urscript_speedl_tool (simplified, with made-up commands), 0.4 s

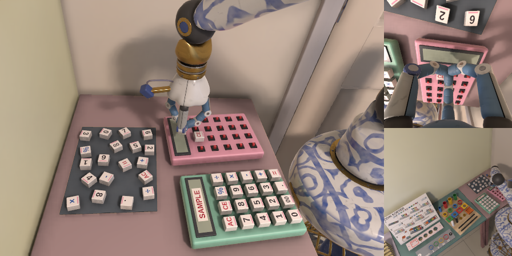R 32 448 498, 1 100 0, 20 0 98, 0, tips 0 -7 133, 6 4 133, -6 5 133. Base. Camera 505, 7 67 74, 99 -11 0

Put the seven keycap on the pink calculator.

speedl(in_tool([0.231, -0.010, 0.002, -0.01, 0.01, -0.52]), a=5)
rq_move(199)
set_thumb([0.000, -0.036, 0.003])
set_index([0.033, 0.020, 0.006])
set_middle([-0.034, 0.017, 0.009])
set_base([0.000, 0.000, 0.000])
